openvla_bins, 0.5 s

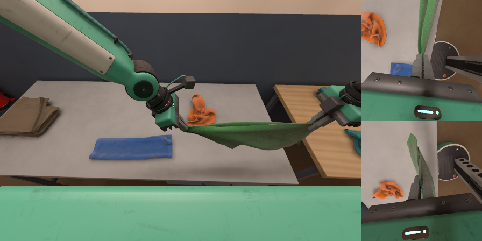R 433 16 445, -8 59 80, 0 81 -59, 5. L 9 18 453, 47 51 72, 0 81 -58, 3. Base. Head 0 54. Camera 1538, 0 -58 -81

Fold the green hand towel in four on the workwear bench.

130 128 127 128 127 128 17 128 128 128 128 128 128 0 128 128 128 128 128
